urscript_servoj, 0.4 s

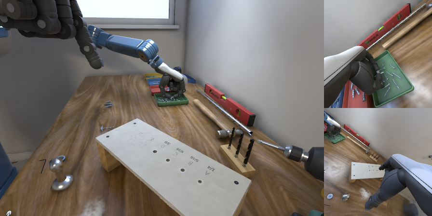R joints -15 67 38 133 69 -88 26, 520 -512 315, 0 0 -100, 100 0 0, 97, tips 21 -16 175, 22 143 178, 9 62 106, -14 57 94, -30 55 85. L joints 61 17 -76 74 30 -66 62, 876 -2 7, 0 -1 -100, -100 1 0, 3, tips 25 -47 155, 26 -81 157, 9 -63 91, -14 -60 82, -31 -58 74. Torso joints 372. Camera 640 -797 361, 20 87 -45, 98 -22 1
servoj([-0.2603, 1.1625, 0.6704, 2.3163, 1.2011, -1.5404, 0.4564]) # right
rq_move(74) # right
set_thumb([0.021, -0.016, 0.175]) # right
set_index([0.022, 0.143, 0.178]) # right
set_middle([0.009, 0.062, 0.106]) # right
set_ring([-0.014, 0.057, 0.094]) # right
set_little([-0.030, 0.055, 0.085]) # right
servoj([1.0635, 0.2975, -1.3251, 1.2998, 0.5263, -1.1580, 1.0808]) # left
rq_move(249) # left
set_thumb([0.025, -0.047, 0.155]) # left
set_index([0.026, -0.081, 0.157]) # left
set_middle([0.009, -0.063, 0.091]) # left
set_ring([-0.014, -0.060, 0.082]) # left
set_little([-0.031, -0.058, 0.074]) # left
set_torso([0.372])

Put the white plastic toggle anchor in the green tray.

servoj([-0.2705, 1.1435, 0.6159, 2.3301, 1.2294, -1.4718, 0.3480]) # right
rq_move(93) # right
set_thumb([0.021, -0.007, 0.176]) # right
set_index([0.021, 0.136, 0.178]) # right
set_middle([0.008, 0.061, 0.106]) # right
set_ring([-0.014, 0.058, 0.094]) # right
servoj([1.0652, 0.2993, -1.3232, 1.3028, 0.5284, -1.1608, 1.0788]) # left
rq_move(248) # left
set_thumb([0.025, -0.046, 0.155]) # left
set_index([0.027, -0.081, 0.157]) # left
set_little([-0.030, -0.058, 0.074]) # left
